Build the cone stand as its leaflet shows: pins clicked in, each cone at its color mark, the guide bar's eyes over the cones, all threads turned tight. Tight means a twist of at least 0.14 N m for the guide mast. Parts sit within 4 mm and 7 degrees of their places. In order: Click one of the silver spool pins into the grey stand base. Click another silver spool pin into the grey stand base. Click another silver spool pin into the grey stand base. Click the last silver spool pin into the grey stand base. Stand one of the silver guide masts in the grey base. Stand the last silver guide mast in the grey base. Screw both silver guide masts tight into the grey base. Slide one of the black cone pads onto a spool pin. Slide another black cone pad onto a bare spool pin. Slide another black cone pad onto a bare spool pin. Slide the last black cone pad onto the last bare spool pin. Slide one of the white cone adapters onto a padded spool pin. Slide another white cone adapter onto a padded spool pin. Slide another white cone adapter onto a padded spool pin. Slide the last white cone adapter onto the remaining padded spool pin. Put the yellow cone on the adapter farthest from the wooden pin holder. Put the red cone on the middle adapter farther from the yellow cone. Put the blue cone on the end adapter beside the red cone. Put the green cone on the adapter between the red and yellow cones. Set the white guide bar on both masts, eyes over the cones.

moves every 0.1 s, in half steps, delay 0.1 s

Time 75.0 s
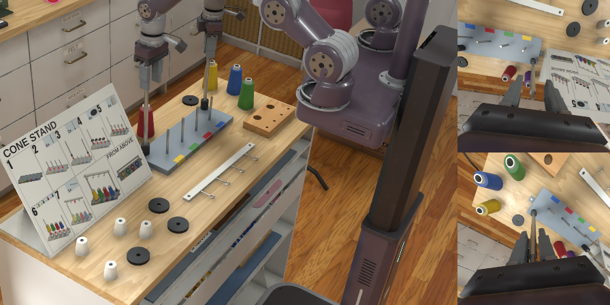C536 R508747719499600500533501406022e560647696 L468737649500600500448500415044e515636622

R503498499501388498500 L493532505
R504498500501390498500 L496518503500492500500
R503498499502388501500 L500506500499454502500
R503498499502390501500 L503500499501412503500
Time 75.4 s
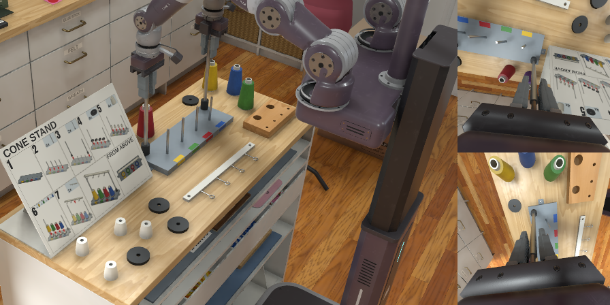C536 R508747719500600500591500459022e559647697 L466745651500600500450500413022e512643623

R503498499500390500500 L503496499502392501500
R503498499501390498500 L503498499502388501500
R503498499502390501500 L503498499500386500500
R503498499502396501500 L503498499502386501500
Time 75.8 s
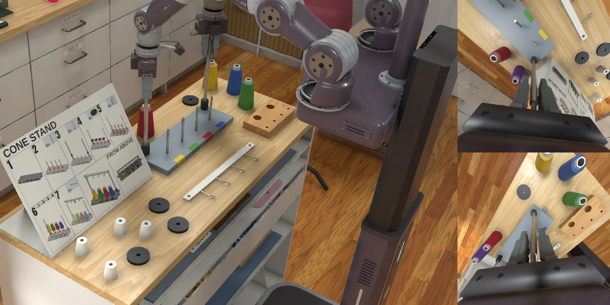C536 R508747719500600500593500537022e559647697 L466746651500600500518500402022e512643623

R503498499500434500500 L503498499502388501500
R503498499500474500500 L503498499502388501500
L503498499502386501500
L503498499502386501500
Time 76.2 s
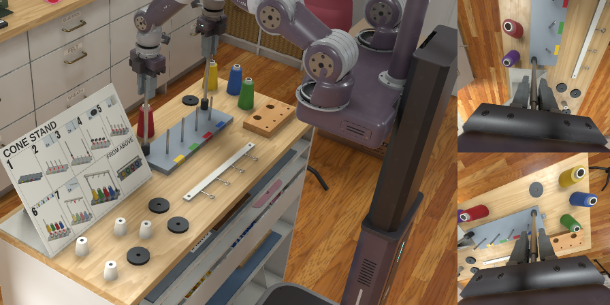C536 R508747719500600500563500577022e559647697 L466746651500600500585500447022e512644623

R503498499500502500500 L503498499500386500500
L503498499500388500500
L503498499502388501500
L503496499502394501500
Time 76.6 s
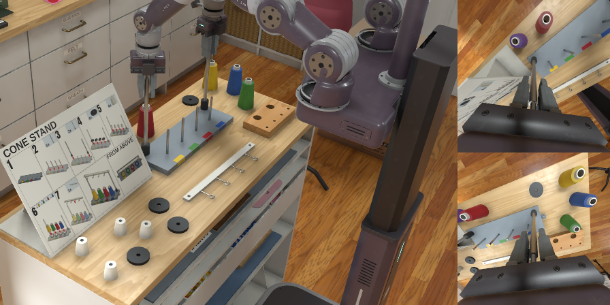C536 R508747719500600500564500577022e559647697 L466746651500600499597500526022e512644623

L503498499500432500500
L503498499
L503498499500496500500
R503498499500500500478 L503498499502500501478
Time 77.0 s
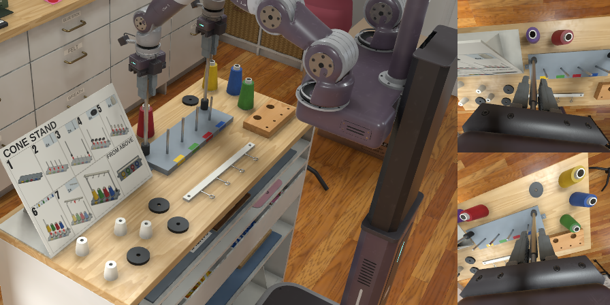C536 R508747719500600500564500577022e559647697 L466746651501600499571500570022e512644623

hold
hold
hold
R503498499500508500500 L503496499500508500500
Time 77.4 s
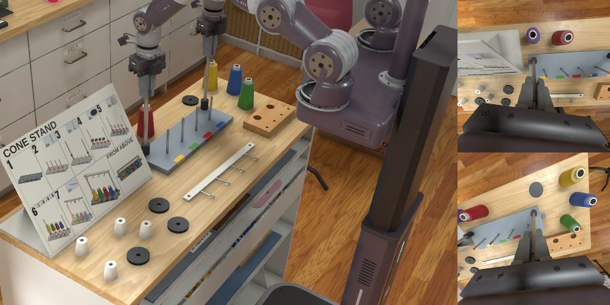C536 R508747719500600500564500577011e559647697 L466746651500600500571500570011e512644623

R503498499500546500500 L503496499500546500500
R503498499500586500500 L503496499497586501500
R503498499499608502500 L503496499497608501500
R503498499499614502500 L503496499497614501500
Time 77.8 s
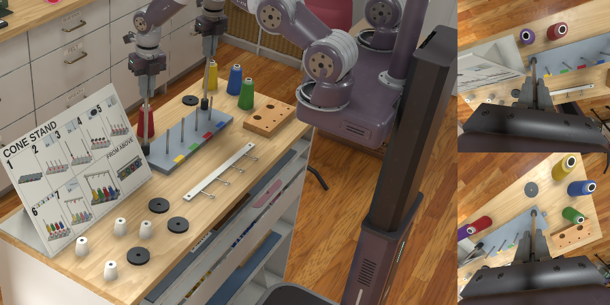C536 R508747719500600500584500554011e559647697 L466746651501600500590499545011e512644623

R503496499499612502500 L503496499497614501500
R503496499499614502500 L503496499497614501500
R503496499499612502500 L503496499497612501500
R503496499498612504500 L503496499499612502500
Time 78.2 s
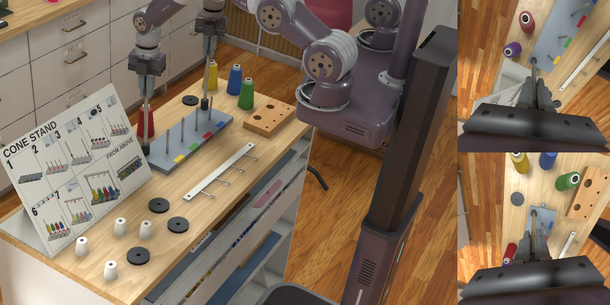C536 R508747719500600500597500474011e559647696 L466746651501600500593499464011e512644623

R504496500498614504500 L503496499498614504500
R505496498498614504500 L503496499498614504500
R505496498498614504500 L503496499498614504500
R505496498500612504500 L503496499498612504500
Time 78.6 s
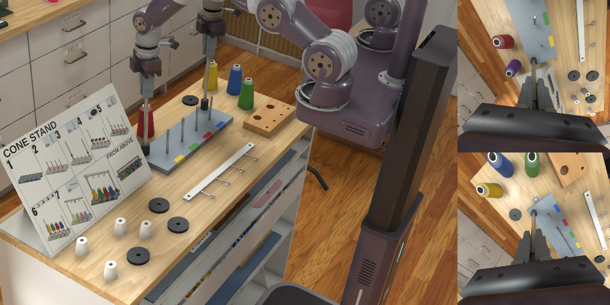C536 R508747719501600500547500412011e559647696 L466746651501600500537500407011e512644623

R505496498500612504500 L503496499498612504500
R505496498500614504500 L503496499498612504500
R505496498500614504500 L503496499501614503500
R505496498501612503500 L503496499501614503500
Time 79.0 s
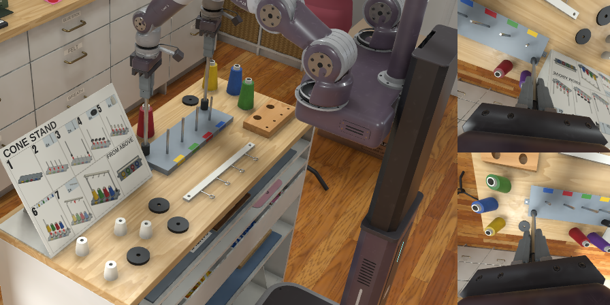C536 R508747720501600500467500406011e559647697 L466746651501600500458500409011e512644623

R504496495501612503500 L503496499501612503500
R504496495501612503500 L503496499501612503500
R504496495501614503500 L503496499501612503500
R504496495501614503500 L503496499501612503500
